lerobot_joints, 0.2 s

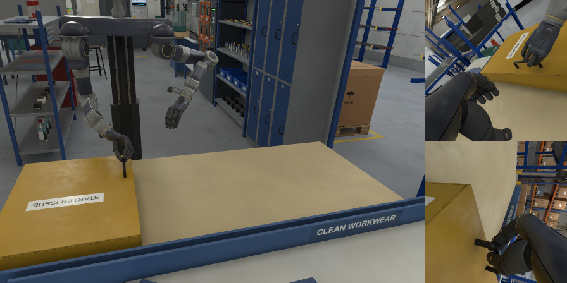R joints 19 -13 -27 99 40 -45 -120, 441 -35 141, 75 1 -66, -1 100 0, 5, tips 16 39 124, 21 55 126, 5 63 125, -13 55 122, -28 55 109. L joints 106 71 -126 124 77 -21 -29, 353 206 251, 24 -20 -95, -74 60 -31, 60, tips 15 -9 124, 21 -84 125, 4 -84 126, -12 -85 122, -27 -86 109. Torso joints 751. Base. Camera 1746 -30 809, -87 28 -41, 29 96 4
{"right_j1.pos": 18.8, "right_j2.pos": -12.8, "right_j3.pos": -27.4, "right_j4.pos": 98.8, "right_j5.pos": 40.4, "right_j6.pos": -45.4, "right_j7.pos": -120.0, "right_grip.pos": 5, "right_thumb_x.pos": 16.3, "right_thumb_y.pos": 39.0, "right_thumb_z.pos": 123.8, "right_index_x.pos": 21.0, "right_index_y.pos": 55.1, "right_index_z.pos": 126.1, "right_middle_x.pos": 4.7, "right_middle_y.pos": 62.9, "right_middle_z.pos": 124.7, "right_ring_x.pos": -12.6, "right_ring_y.pos": 55.1, "right_ring_z.pos": 121.9, "right_little_x.pos": -27.8, "right_little_y.pos": 55.1, "right_little_z.pos": 109.4, "left_j1.pos": 106.4, "left_j2.pos": 71.5, "left_j3.pos": -126.0, "left_j4.pos": 124.1, "left_j5.pos": 77.4, "left_j6.pos": -20.7, "left_j7.pos": -28.6, "left_grip.pos": 62, "left_thumb_x.pos": 15.0, "left_thumb_y.pos": -9.3, "left_thumb_z.pos": 124.5, "left_index_x.pos": 21.3, "left_index_y.pos": -84.3, "left_index_z.pos": 125.2, "left_middle_x.pos": 4.1, "left_middle_y.pos": -84.2, "left_middle_z.pos": 125.8, "left_ring_x.pos": -12.2, "left_ring_y.pos": -84.5, "left_ring_z.pos": 121.8, "left_little_x.pos": -27.1, "left_little_y.pos": -86.4, "left_little_z.pos": 109.2, "t1.pos": 751.0, "forward.pos": 0.0, "left.pos": 0.0, "turn_left.pos": 0.0}

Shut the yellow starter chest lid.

{"right_j1.pos": 18.8, "right_j2.pos": -12.7, "right_j3.pos": -27.5, "right_j4.pos": 98.7, "right_j5.pos": 40.4, "right_j6.pos": -45.4, "right_j7.pos": -120.0, "right_grip.pos": 34, "right_thumb_x.pos": 15.3, "right_thumb_y.pos": 23.0, "right_thumb_z.pos": 123.8, "right_index_x.pos": 21.0, "right_index_y.pos": 73.1, "right_index_z.pos": 125.1, "right_middle_x.pos": 4.7, "right_middle_y.pos": 77.9, "right_middle_z.pos": 124.7, "right_ring_x.pos": -12.6, "right_ring_y.pos": 73.1, "right_ring_z.pos": 121.9, "right_little_x.pos": -27.8, "right_little_y.pos": 72.1, "right_little_z.pos": 109.4, "left_j1.pos": 106.4, "left_j2.pos": 71.5, "left_j3.pos": -125.9, "left_j4.pos": 124.1, "left_j5.pos": 77.5, "left_j6.pos": -20.7, "left_j7.pos": -28.7, "left_grip.pos": 62, "left_thumb_x.pos": 15.0, "left_thumb_y.pos": -9.1, "left_thumb_z.pos": 124.5, "left_index_x.pos": 21.4, "left_index_y.pos": -84.5, "left_index_z.pos": 125.2, "left_middle_x.pos": 4.1, "left_middle_y.pos": -84.3, "left_middle_z.pos": 125.8, "left_ring_x.pos": -12.2, "left_ring_y.pos": -84.7, "left_ring_z.pos": 121.8, "left_little_x.pos": -27.1, "left_little_y.pos": -86.4, "left_little_z.pos": 109.2, "t1.pos": 751.0, "forward.pos": 0.0, "left.pos": 0.1, "turn_left.pos": 0.0}
